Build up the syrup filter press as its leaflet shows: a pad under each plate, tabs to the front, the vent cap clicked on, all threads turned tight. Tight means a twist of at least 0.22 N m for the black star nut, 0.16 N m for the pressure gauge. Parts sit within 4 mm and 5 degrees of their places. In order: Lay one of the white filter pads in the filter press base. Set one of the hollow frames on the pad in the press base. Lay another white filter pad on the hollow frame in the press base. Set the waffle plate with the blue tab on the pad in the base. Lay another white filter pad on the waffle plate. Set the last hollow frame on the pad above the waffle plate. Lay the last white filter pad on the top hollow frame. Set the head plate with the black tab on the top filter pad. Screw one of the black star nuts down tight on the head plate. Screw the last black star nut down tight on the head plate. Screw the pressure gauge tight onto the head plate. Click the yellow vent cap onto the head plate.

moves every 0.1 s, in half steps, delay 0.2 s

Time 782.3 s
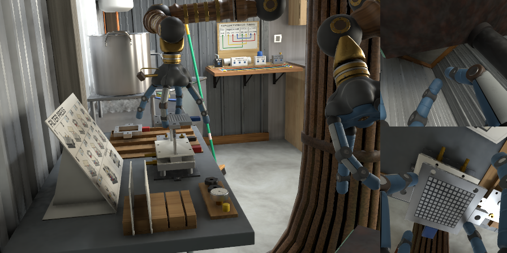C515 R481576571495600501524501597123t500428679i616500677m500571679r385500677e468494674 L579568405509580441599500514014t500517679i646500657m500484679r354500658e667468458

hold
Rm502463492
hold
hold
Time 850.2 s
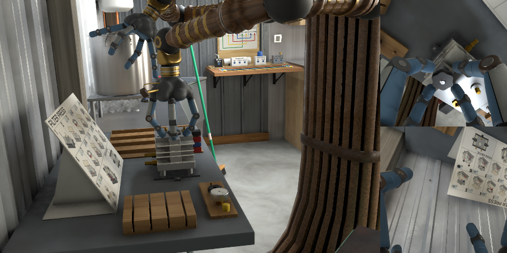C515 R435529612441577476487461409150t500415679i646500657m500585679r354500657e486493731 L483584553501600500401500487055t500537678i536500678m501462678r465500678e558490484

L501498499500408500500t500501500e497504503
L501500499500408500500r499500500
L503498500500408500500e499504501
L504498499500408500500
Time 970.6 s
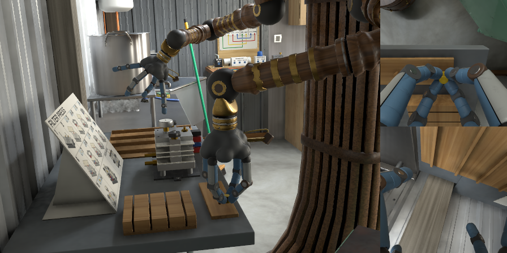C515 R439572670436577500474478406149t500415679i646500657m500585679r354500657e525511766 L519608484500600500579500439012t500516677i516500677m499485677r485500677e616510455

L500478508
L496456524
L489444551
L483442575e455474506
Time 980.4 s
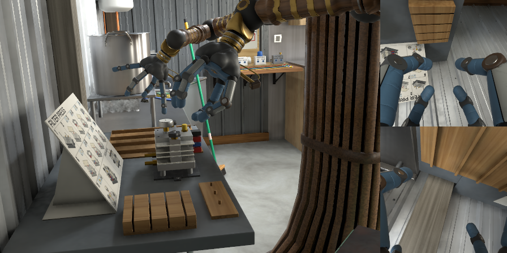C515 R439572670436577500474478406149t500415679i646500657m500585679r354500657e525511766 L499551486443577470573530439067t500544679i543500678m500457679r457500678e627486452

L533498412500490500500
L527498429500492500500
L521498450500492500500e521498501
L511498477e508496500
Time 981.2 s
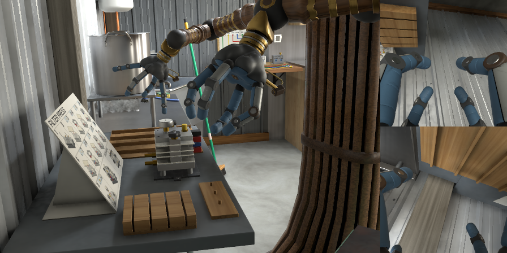C515 R439571670436577500474478406149t500415679i646500657m500585679r354500657e525511766 L509551458447577465580530448070t500545679i545500678m500455679r455500678e646485452

hold
L503498503
hold
hold
hold
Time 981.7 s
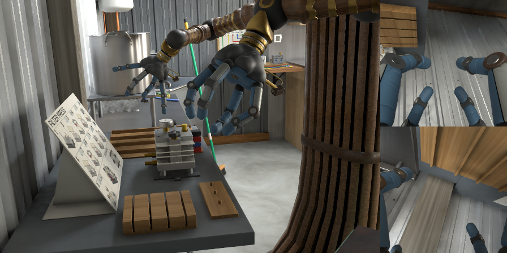C515 R439571670436577500474478406149t500415679i646500657m500585679r354500657e525511766 L509551458447577464580530448070t500545679i545500678m500455679r455500678e645485452

hold
hold
hold
hold
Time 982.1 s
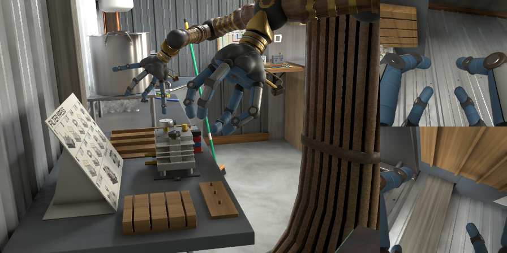C515 R439572670436577500474478406149t500415679i646500657m500585679r354500657e525511766 L509551458447577464580530448070t500545679i545500678m500455679r455500678e645485452

hold
hold
hold
hold
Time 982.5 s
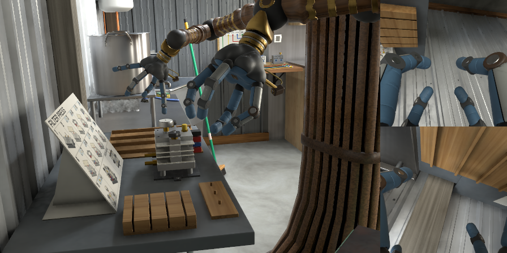C515 R439572670436577500474478406149t500415679i646500657m500585679r354500657e525511766 L509551458447577464580530448070t500545679i545500678m500455679r455500678e645485452

done
